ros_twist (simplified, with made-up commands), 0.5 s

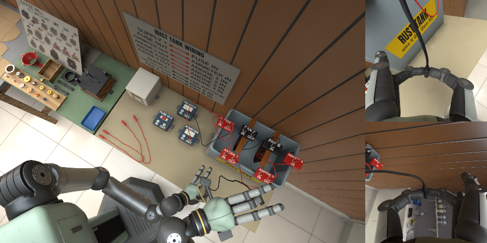R 606 -105 1379, 98 -16 -9, 9 -2 100, 6, tips 0 -14 128, 23 78 145, 0 9 132, -23 77 146. L 552 -52 880, 81 -8 -58, -35 -86 -38, 5, tips 0 14 128, 23 -86 142, 0 -9 130, -23 -88 140. Base. Camera 461 21 1969, 13 23 -96, 87 -50 -1

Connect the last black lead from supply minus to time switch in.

right_twist: {linear: {x: -0.001, y: 0.001, z: 0.000}, angular: {x: 0.00, y: 0.00, z: 0.00}}
right_gripper: {position: 0.000}
right_thumb: {thumb_x: 0.000, thumb_y: 0.000, thumb_z: 0.000}
right_index: {index_x: 0.000, index_y: 0.000, index_z: 0.000}
right_middle: {middle_x: 0.000, middle_y: 0.000, middle_z: 0.000}
right_ring: {ring_x: 0.000, ring_y: 0.000, ring_z: 0.000}
left_twist: {linear: {x: -0.058, y: 0.001, z: 0.022}, angular: {x: 0.49, y: 0.07, z: -0.50}}
left_gripper: {position: 0.000}
left_thumb: {thumb_x: 0.000, thumb_y: 0.000, thumb_z: 0.000}
left_index: {index_x: 0.000, index_y: 0.000, index_z: 0.000}
left_middle: {middle_x: 0.000, middle_y: 0.000, middle_z: 0.000}
left_ring: {ring_x: 0.000, ring_y: 0.000, ring_z: 0.000}
cmd_vel: {linear: {x: 0.000, y: 0.000}, angular: {z: 0.000}}
